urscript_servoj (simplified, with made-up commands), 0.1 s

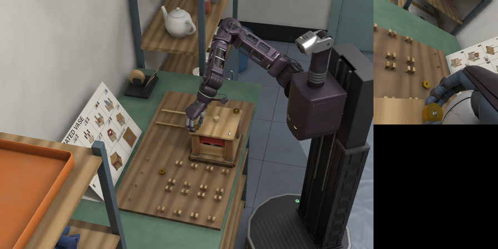R joints 127 45 -125 120 78 -48 58, 485 -101 187, -1 -1 -100, 92 38 -1, 17, tips 8 25 104, 21 53 105, 6 57 106, -9 34 48, -18 33 44. Torso joints 615. Base. Camera 829 1265 1468, -16 -73 -67, -97 25 -4
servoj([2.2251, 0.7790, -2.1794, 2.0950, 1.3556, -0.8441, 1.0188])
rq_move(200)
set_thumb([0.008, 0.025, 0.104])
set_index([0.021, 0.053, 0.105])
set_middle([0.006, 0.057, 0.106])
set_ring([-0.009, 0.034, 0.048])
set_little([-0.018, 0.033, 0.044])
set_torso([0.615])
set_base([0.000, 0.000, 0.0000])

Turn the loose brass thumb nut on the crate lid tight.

servoj([2.2093, 0.6539, -2.1353, 2.1298, 1.2400, -1.1644, 1.6322])
rq_move(248)
set_thumb([0.018, 0.050, 0.094])
set_index([0.018, 0.044, 0.101])
set_middle([0.004, 0.039, 0.098])
set_ring([-0.009, 0.035, 0.048])
set_little([-0.018, 0.034, 0.044])
set_base([0.000, 0.000, -0.0001])
